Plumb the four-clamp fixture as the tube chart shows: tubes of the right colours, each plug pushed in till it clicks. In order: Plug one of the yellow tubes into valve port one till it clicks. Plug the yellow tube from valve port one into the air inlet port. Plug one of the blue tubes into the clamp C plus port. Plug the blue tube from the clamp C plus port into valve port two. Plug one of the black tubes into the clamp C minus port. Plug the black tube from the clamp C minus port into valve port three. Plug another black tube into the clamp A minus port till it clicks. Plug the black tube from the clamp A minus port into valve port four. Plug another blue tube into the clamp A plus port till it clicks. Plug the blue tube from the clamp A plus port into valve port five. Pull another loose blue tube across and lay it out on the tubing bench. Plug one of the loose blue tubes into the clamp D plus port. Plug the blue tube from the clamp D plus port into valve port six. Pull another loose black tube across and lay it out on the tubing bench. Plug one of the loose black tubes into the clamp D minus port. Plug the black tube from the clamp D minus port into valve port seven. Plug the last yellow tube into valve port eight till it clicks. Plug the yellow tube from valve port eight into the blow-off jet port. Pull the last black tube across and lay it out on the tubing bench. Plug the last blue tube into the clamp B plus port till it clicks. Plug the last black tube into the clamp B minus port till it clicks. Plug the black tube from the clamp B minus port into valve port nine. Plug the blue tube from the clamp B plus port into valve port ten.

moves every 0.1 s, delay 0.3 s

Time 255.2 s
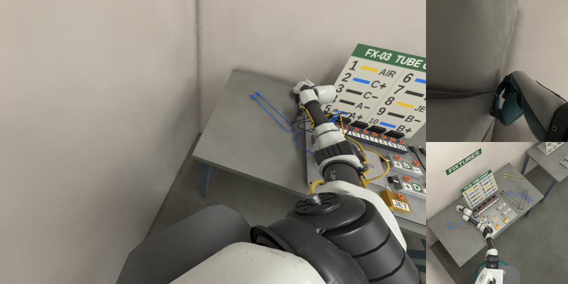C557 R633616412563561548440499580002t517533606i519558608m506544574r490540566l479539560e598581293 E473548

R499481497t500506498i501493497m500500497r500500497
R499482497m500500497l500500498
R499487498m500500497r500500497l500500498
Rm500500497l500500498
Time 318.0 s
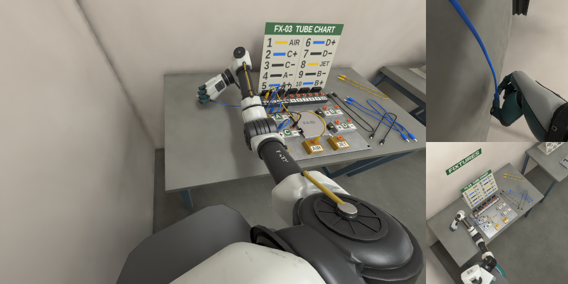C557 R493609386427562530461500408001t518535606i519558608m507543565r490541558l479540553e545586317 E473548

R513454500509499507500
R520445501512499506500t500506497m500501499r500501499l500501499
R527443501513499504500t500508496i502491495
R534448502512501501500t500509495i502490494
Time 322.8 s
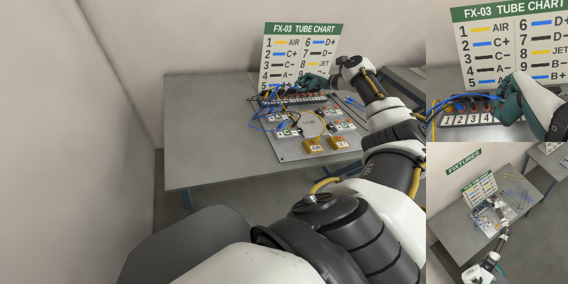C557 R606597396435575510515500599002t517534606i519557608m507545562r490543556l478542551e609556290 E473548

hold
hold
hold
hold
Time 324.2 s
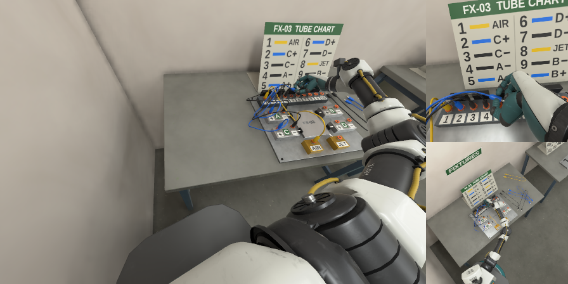C557 R606598396435576510516500599002t518534606i519557608m507545562r490543556l478542551e610556290 E473548

R498485496
R497472496500499500500
R497460493500495499500
R496456489500491499500
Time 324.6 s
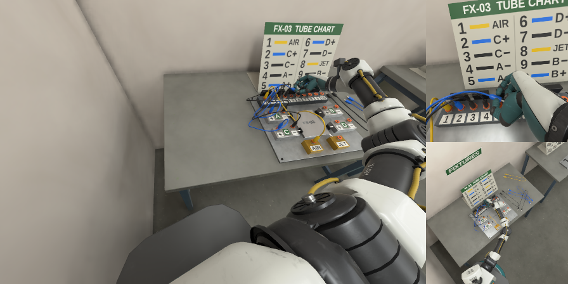C557 R606597396435575510516500599002t518534606i519557608m507545563r490543556l478542551e610554289 E473548

R495459485500487498500
R494465482500484498500t501509496i501492496
R492474478500480497500t501511494i502490494
R489481471500475497500t501513493i502489493
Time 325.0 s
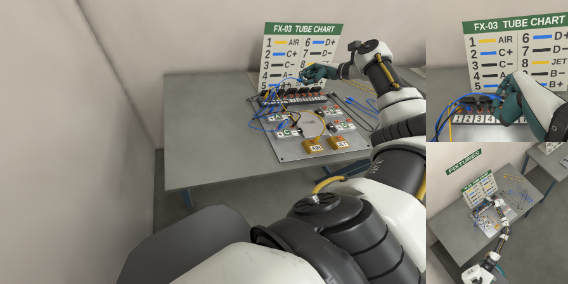C557 R605581393436577503504500600002t518534606i519557608m507545562r490543556l478542551e610551291 E473548

R487488464501472496500t502514492i503487492
R486494459501471496500t502516491i503486491
R486497457502470496500
R486498457502470496500t501517490i503485491
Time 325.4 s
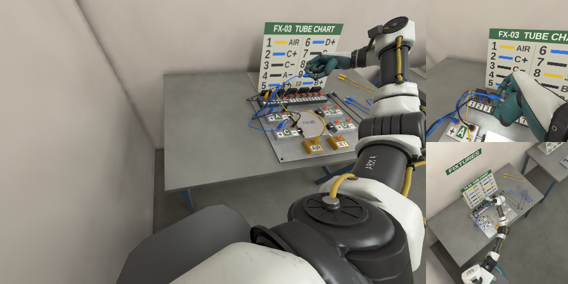C557 R602573383442580483472500596002t518534606i518557608m507545562r490543556l478542551e606553296 E473548

R486499459502471497500
R487502463502474497500
R489506468502477498500
R491510475502482499500
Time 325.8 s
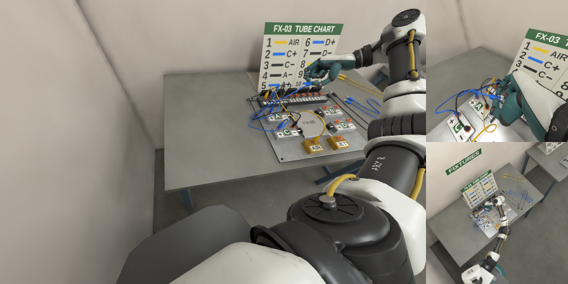C557 R598573368455583467440500580002t518534607i519557608m507545562r490543556l478542551e608550293 E473548

R493510483501488500500
R496505490500494500500
Rt503515491i502486491
Rt502511494i501490495
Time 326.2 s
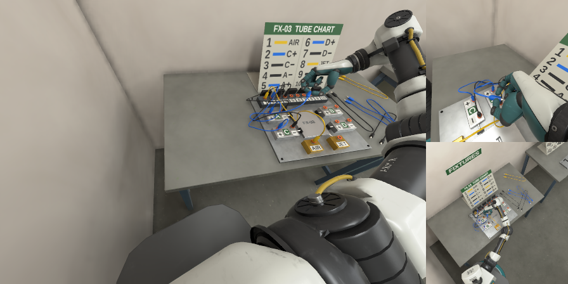C557 R594577357469585457419500558002t517534607i519557608m507545562r490543556l478542551e611543289 E473548

Rt502508496i501493496
Ri501493496
hold
R499499496
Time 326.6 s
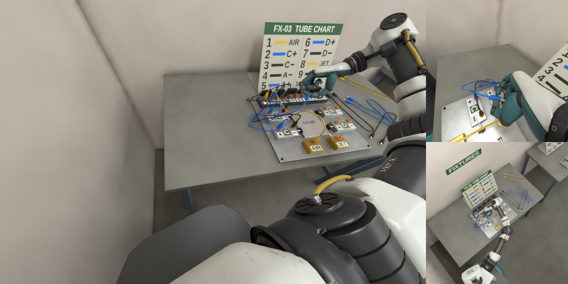C557 R594577357470585457418500557002t518534607i519557608m507545562r490543556l478542551e611543289 E473548

R500500496
R500499496501500499500
hold
R499498497
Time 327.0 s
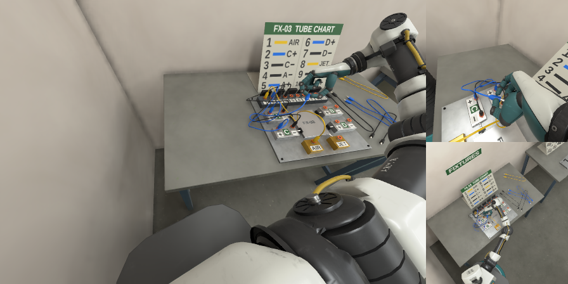C557 R594578356470585457418500557002t518534607i519557608m507545562r490543556l478542551e611542288 E473548

hold
hold
B500499502
B498496508
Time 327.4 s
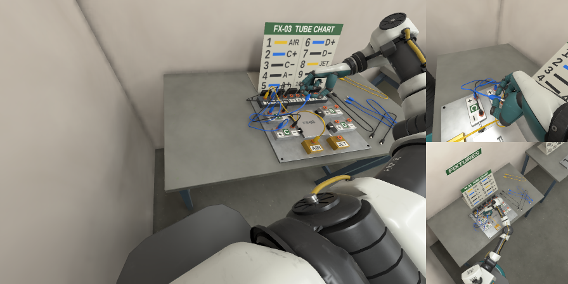C557 R594578357471586457418500557002t518534607i519557608m507545562r490543556l478542551e612541288 E473548

B495493518
B493489527
B491484536
B488480545
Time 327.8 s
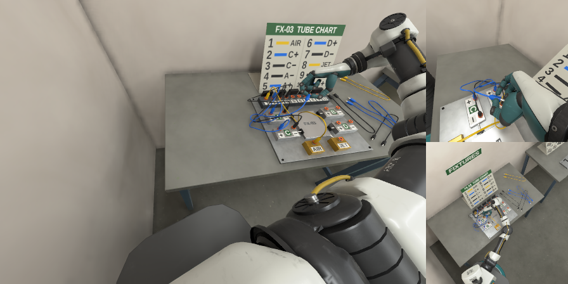C557 R595578356471586457418500557002t518534607i519557608m507545562r490543556l478542551e612541288 E473548

B487478553
B486475559
B484471566
B483469570
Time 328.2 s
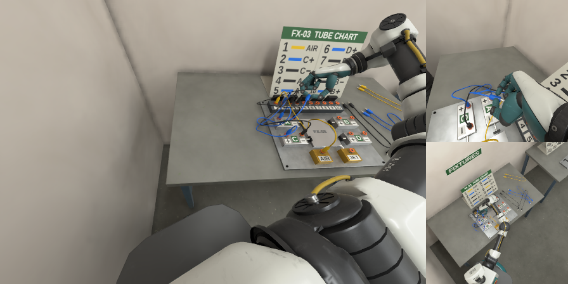C557 R595578356471585457418500557002t518534607i519557608m507545562r490543556l478542551e611541288 E473548

B482467576
B481466578
B481465580
B481465580
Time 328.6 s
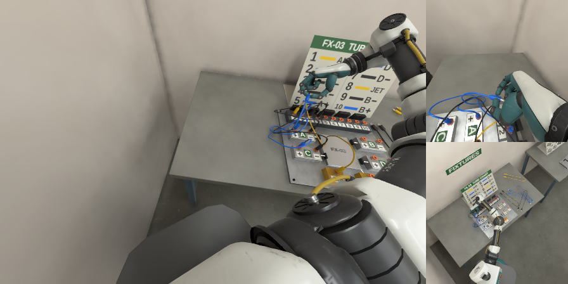C557 R594578357471585457418500557002t518534607i519557608m507545562r490543556l478542551e611541288 E473548

B481466580
B482466578
B482467576
B482468573
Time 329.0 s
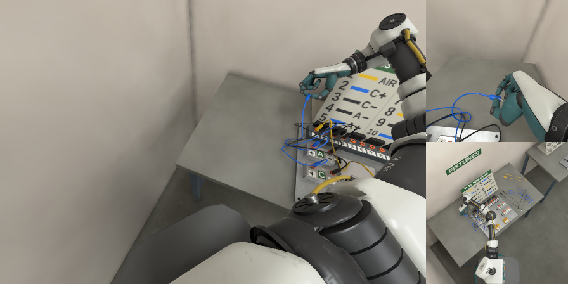C557 R594578357471585457418500557002t518534607i519557608m507545562r490543556l478542551e611541288 E473548

B484471567
B485473562
B487476555
B488479548
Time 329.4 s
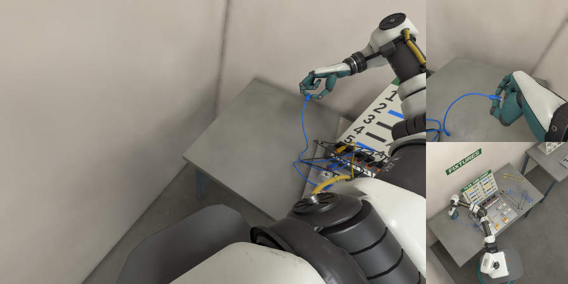C557 R594578356471585457418500557002t518534607i519557608m507545562r490543556l478542551e611541286 E473548

B490484539
B492488531
B495491522
B497495512
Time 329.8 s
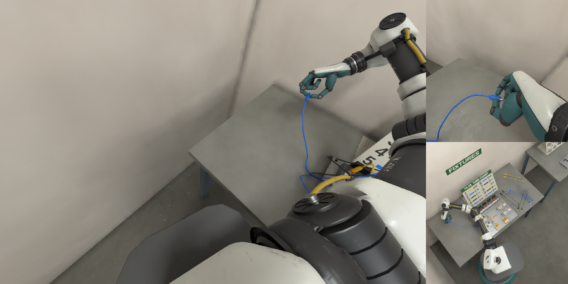C557 R594578356471585457418500557002t518534607i519557608m507545562r490543556l478542551e611541288 E473548

hold
hold
hold
hold
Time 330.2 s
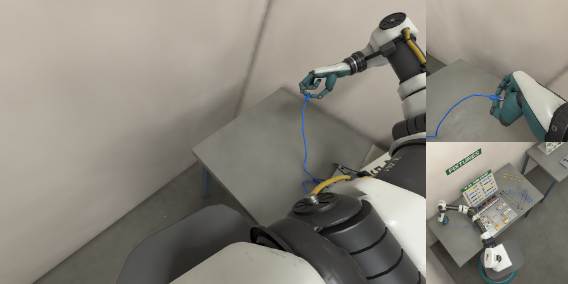C557 R594578356471585457418500557002t518534607i519557608m507545562r490543556l478542551e611541288 E473548

hold
R498508493501496500500
R496518490501492499500
R494531488501489499500
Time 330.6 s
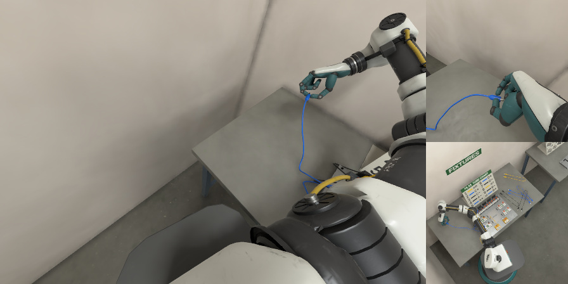C557 R594578356471585457418500557002t518534607i519557608m507545562r490543556l478542551e612541288 E473548

R493540487502487499500
R494548488502486499500
R495549490502487499500t501509495i501492496
R495546493502489500500i501493496
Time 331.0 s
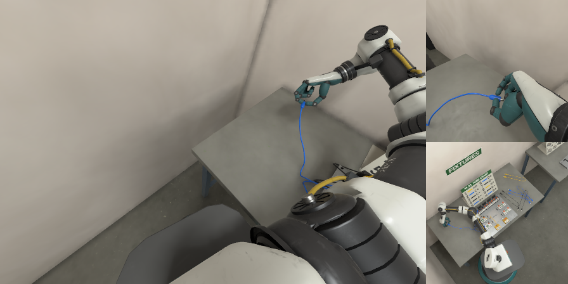C557 R593590353478586455410500544002t518534607i519557608m507545562r490543556l478542551e611544289 E473548

R496539495501492500500
R496530496501496500500t501508495
R497521497
R499511498
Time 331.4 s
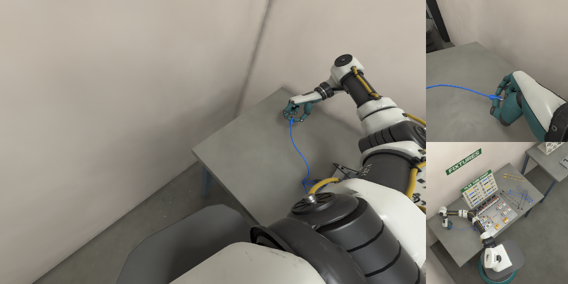C557 R592609351485587454405500530002t518534607i519557608m507545562r490543556l478542551e608561291 E473548

R499504499
R499500498
hold
hold
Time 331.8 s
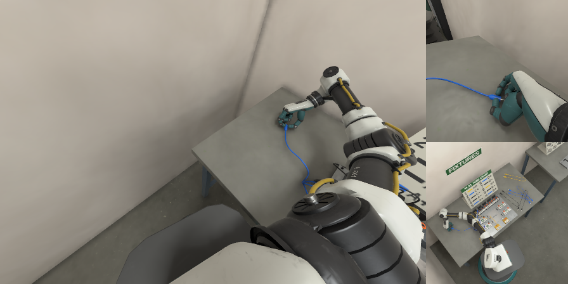C557 R591616351486588454404499529002t519534606i519557608m507545562r490543556l478542551e606566291 E473548

R499498498
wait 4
R499498499
hold
hold
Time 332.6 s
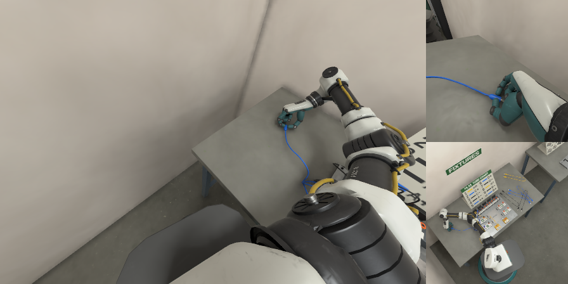C557 R591616351486588454404500529002t519534606i519557608m507545562r490543556l478542551e606566291 E473548

hold
Rt500504498i500496498
R499499498t500499500i500499500
Rt500498500i500502500
Rt500496500i500505500
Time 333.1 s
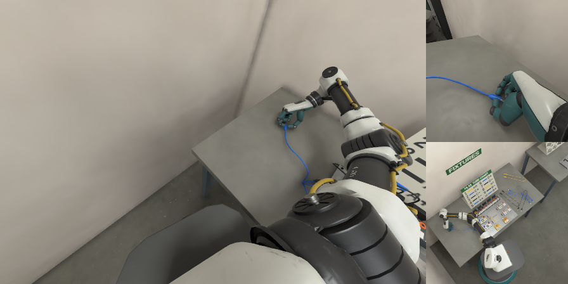C557 R591616351486588454404499529002t519534606i519557608m507545562r490543556l478542551e606566292 E473548

R500497498t499494500i499509500m500499503r500499502l500499501
R500495497t499496500i499506499m500499507r500496504l501497503
R499491497m500498507r500499505l501498506
R499487497i499501500m500499507r500499503l500499504
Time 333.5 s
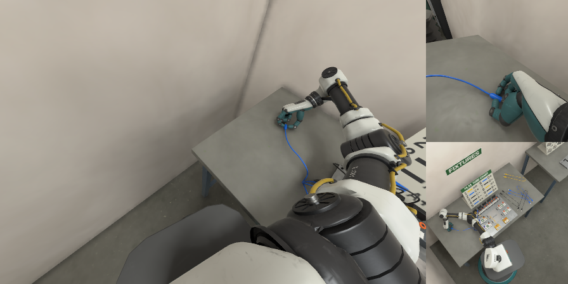C557 R591617351486588454404499529008t519530606i519562608m507545563r490543556l478542551e606566292 E473548

R499483498m500500505r500501505l500500502
R500480498l500500502
R499481498m500501502
R499485497r500500502
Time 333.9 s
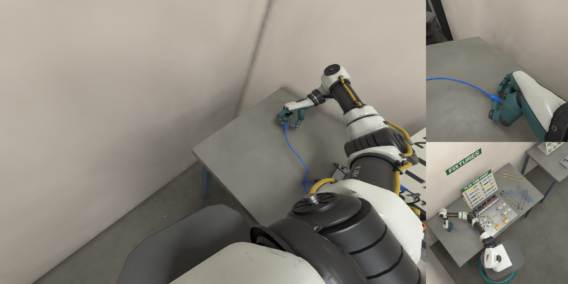C557 R591613351486588454404500529011t518528606i518565608m507543571r490541561l478540556e607564291 E473548

R499490497l500500502
R499494497r500499501
R500496498r500499501
hold
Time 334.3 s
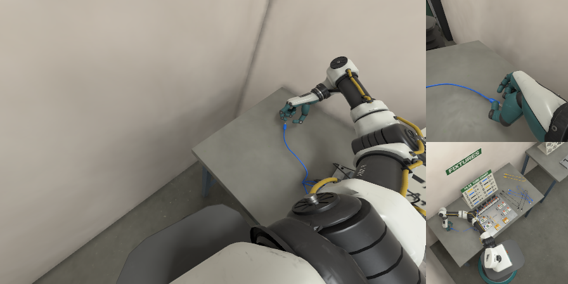C557 R591607351486588454404500529011t518528606i517566608m507544574r490541565l478540558e608560291 E473548

Rl501499501
hold
hold
R498488498500501502500
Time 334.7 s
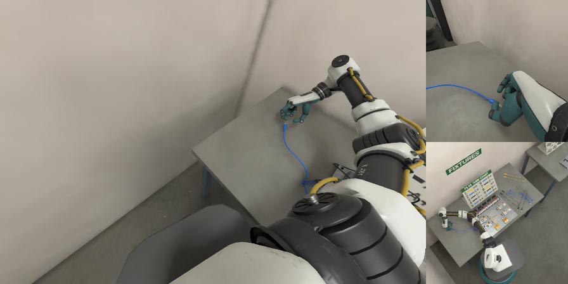C557 R591606351486588454404500529011t518528606i517566608m507544574r490540566l479539560e608560291 E473548

R496475501499502505500
R488461506503501509500
R478455509508498512500
R472456509514491509500
R470463507520484504500
R472472506523480500500
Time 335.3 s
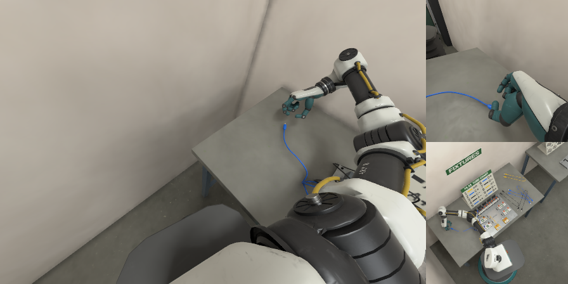C557 R587596354477587456405490530011t518528606i517566608m507544574r490540566l479539560e608557292 E473548

R475479505523480498500
R472485506521482501500
R469489508519484504500
R469492509515487505500
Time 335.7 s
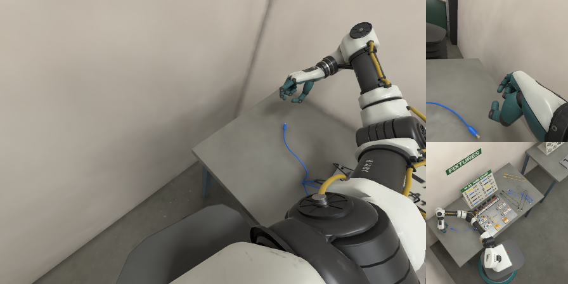C557 R578583358480594474402481508011t518528606i517566608m507544574r490540566l479539560e607556294 E473548

R473494508512491505500
R483496504507495504500
hold
hold
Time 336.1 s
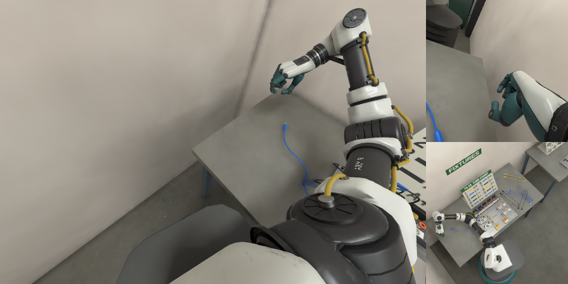C557 R565579363480598497405479478011t518528606i517566608m507544574r490540566l479539560e602562299 E473548

hold
hold
hold
hold
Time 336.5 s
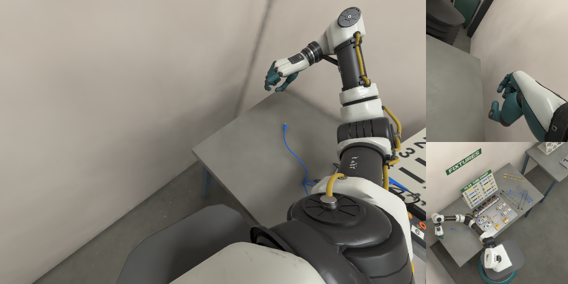C557 R562579364477597500406478474011t518528606i517566608m507544574r490540566l479539560e601562299 E473548

R500499498
hold
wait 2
B500501498
B501503492
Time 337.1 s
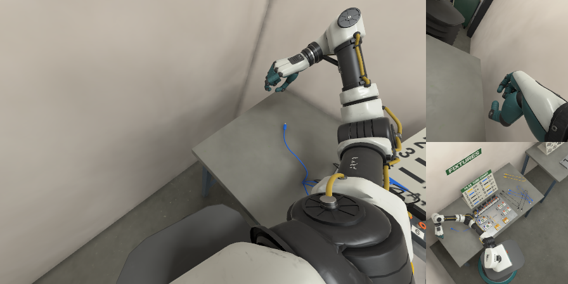C557 R562579364477597500406478474011t518528606i517566608m507544574r490540566l479539560e601562299 E473548

B502507483
B504511473
B505515464
B506518456
B508521448
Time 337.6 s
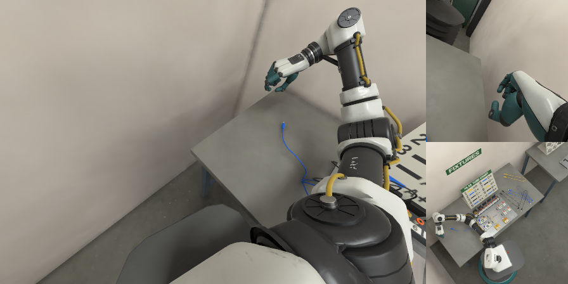C557 R562579364477597500406478475011t518528606i517566608m507544574r490540566l479539560e601562299 E473548

B509524441
B510526435
B510528429
R499498499 B511530426
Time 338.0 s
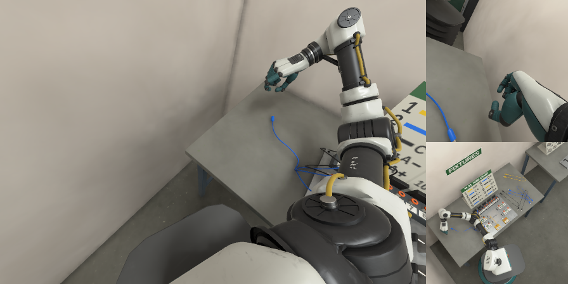C557 R562579364477597500406478474011t518528606i517566608m507544574r490540566l479539560e601562299 E473548

B512532422
B512532421
B513532419
B513532419
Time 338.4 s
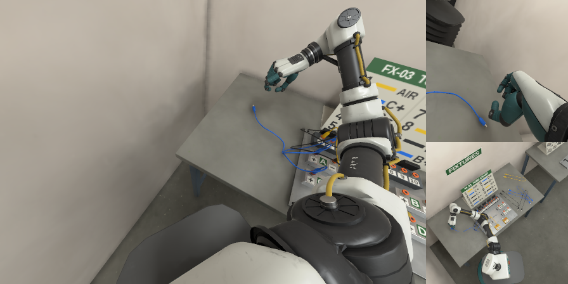C557 R562579364477597500406478474011t518528606i517566608m507544574r490540566l479539560e601563296 E473548

B512532420
B512531423
B511529427
B510528430
